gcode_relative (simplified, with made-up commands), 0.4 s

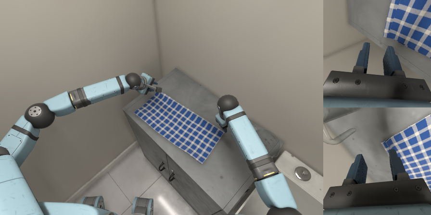R 487 -630 1047, 1 -23 -97, -46 86 -21, 46. L 734 -266 1034, 47 -40 -79, -61 50 -62, 30. Camera 78 -403 1839, 54 9 -84, 4 -100 -8

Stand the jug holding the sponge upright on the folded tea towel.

T1 G91 G1 X12.6 Y-22.6 Z-0.9 A4.0 B0.5 C-0.2 S49.2
T2 G91 G1 X-27.4 Y24.9 Z23.2 A6.5 B7.5 C0.5 S33.0
